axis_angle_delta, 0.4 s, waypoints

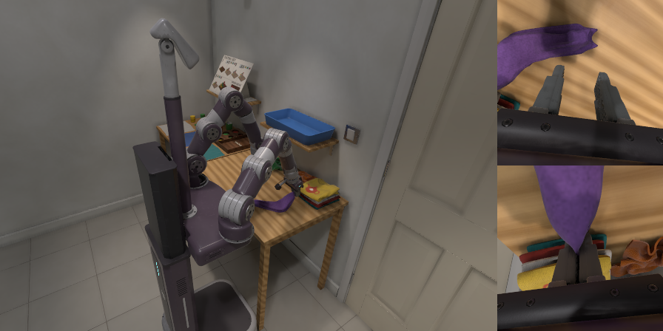R 572 31 74, 40 7 -91, -5 100 6, 7. L 401 159 147, 4 0 -100, -31 95 -1, 41. Base. Camera -328 -836 951, 48 72 -50, 84 -55 2

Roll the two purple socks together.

right position: -1.0 -0.6 2.5; rotation: -0.06 0.44 0.90 0.2; gripper: 0.7
left position: 0.2 -0.4 0.4; rotation: -0.09 -0.17 0.98 12.5
base: 0.0 -0.1 0.0
